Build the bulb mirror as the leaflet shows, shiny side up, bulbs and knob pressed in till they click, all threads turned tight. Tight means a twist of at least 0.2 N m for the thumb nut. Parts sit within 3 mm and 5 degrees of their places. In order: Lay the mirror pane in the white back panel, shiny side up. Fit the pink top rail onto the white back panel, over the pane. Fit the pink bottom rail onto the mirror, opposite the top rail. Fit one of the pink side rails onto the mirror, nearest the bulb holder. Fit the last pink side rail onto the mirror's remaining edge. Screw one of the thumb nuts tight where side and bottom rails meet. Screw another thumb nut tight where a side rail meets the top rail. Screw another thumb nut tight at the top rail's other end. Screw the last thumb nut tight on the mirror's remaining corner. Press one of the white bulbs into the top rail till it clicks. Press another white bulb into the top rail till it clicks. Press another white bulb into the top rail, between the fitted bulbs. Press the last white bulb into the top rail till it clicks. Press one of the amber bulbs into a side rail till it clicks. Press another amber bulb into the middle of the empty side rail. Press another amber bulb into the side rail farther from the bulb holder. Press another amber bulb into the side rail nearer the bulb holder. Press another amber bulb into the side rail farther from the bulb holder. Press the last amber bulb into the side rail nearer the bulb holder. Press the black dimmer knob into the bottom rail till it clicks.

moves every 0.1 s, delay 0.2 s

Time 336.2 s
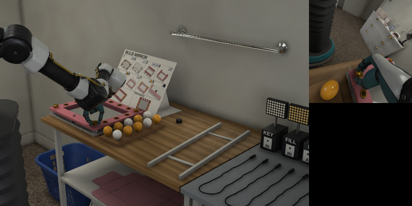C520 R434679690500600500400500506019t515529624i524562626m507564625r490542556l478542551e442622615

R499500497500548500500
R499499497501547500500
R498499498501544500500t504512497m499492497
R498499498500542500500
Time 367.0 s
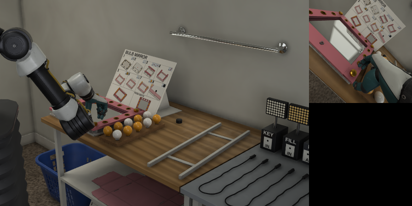C520 R437674687500600500559500580049t515515624i524578625m507579625r490540566l479539560e435638588

R528499473499533499500
R528499473499534499500
R527499473500533499500
R525498475500530500500
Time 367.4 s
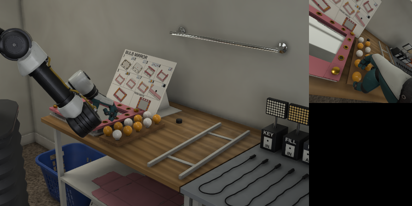C520 R448672677500600500588500547049t515515624i524578625m506579625r490540566l479539560e441634585

R522498479499526500500
R515498485499518500500
R509499491499511499500
R503499496499505500500
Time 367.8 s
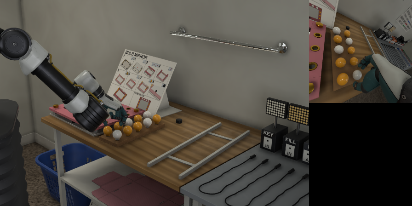C520 R460672666500600500600500503049t515515624i524578625m506579625r490540566l479539560e448628585

R500498499500502500500
R499498500
hold
hold
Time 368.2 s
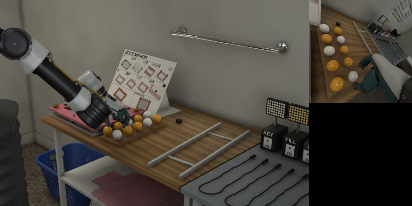C520 R461672664500600500600500496049t515515624i524578625m506579625r490540566l479539560e449627585

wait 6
R498498501
hold
hold
R499499500
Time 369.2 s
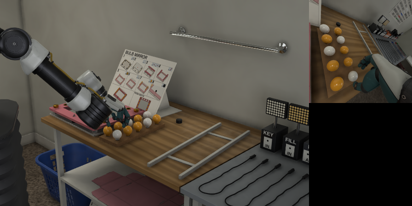C520 R461672665500600500600500497049t515515624i524578625m506579625r490540566l479539560e449627585

hold
R500506500
R501518501
R500524501
R499521501
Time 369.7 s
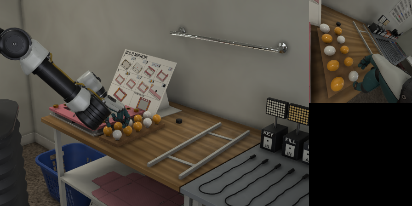C520 R461673665500600500600500497049t515515624i524578625m506579625r490540566l479539560e448628585

R499512500
hold
hold
hold
